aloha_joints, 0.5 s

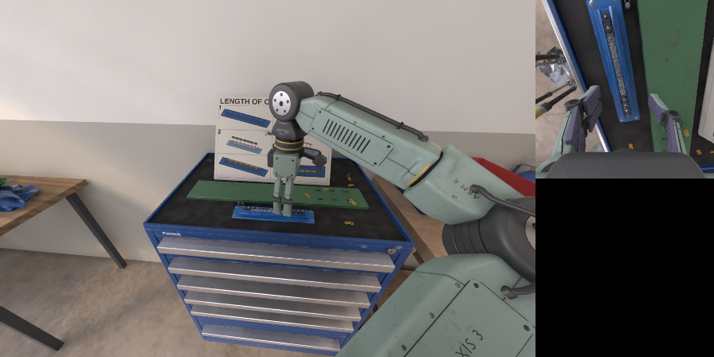R joints 66 113 -63 107 121 -107 -23, 622 -40 57, 0 -1 -100, 96 -27 0, 76. Torso joints 570. Base. Head 1 32. Camera 245 2 361, 84 2 -54, 2 -100 0
[1.153, 1.971, -1.104, 1.871, 2.113, -1.863, -0.406, 0.63, 0.570, 0.000, 0.000, 0.000, 0.019, 0.565]

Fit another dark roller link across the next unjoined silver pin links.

[0.987, 2.040, -1.177, 1.785, 2.173, -1.802, 0.290, 0.63, 0.570, 0.000, 0.000, 0.000, 0.019, 0.565]
